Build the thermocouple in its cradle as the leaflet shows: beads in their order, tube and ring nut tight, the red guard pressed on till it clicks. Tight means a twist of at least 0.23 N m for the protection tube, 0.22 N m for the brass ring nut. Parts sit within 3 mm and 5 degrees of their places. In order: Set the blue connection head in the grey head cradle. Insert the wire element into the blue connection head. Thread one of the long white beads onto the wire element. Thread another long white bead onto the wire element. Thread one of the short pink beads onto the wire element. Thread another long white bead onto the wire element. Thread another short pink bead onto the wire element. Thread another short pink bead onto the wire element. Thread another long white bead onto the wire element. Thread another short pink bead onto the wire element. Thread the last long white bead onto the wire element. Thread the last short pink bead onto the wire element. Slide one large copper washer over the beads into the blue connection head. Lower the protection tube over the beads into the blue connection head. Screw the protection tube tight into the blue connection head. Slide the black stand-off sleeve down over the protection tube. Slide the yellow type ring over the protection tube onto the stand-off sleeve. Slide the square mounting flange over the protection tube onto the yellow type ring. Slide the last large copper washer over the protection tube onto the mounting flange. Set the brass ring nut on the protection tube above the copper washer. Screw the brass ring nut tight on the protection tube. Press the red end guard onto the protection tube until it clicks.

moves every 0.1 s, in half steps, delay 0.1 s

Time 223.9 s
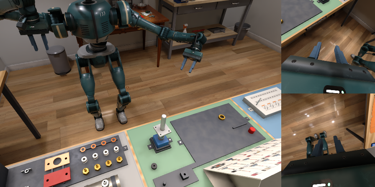C543 R389603436496600500404496472036e328569471 L573659467457567439418500558044e550638557

R500502500 L500502500
R500510500e500508502 L500510500e496514498
R500526500e500524502 L500526500e498530498
R500540500e500540502 L500542498e498542500
R500548500e500546500 L500548498e500546500
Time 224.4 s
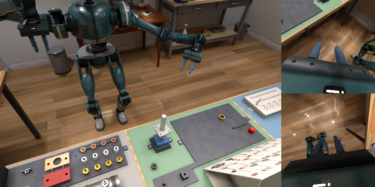C543 R389606436496600499404496472036e328571471 L573662467457567439418500558044e550641557

R500546500e500544500 L500546500e500546500
R500538500e500540500 L500536500e500542500
R500520500e500524500 L500520500e500524500
Le500506500
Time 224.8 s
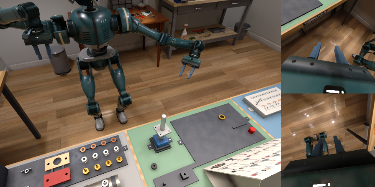C543 R389616436496600500404496472036e328581471 L573671467457567439418500558044e550650556

hold
hold
hold
hold
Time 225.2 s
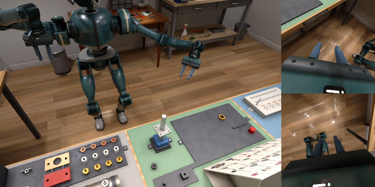C543 R389617436496600499404496472036e328582471 L573672467457567439418500558044e550651556

B503501500
B509503500
B517505500
B526508500
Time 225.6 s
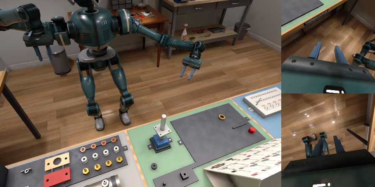C543 R390617435496600499404496472036e329582470 L575672465457567439418500558044e551651555

B534511500
B541513500
B547515500
B553516500
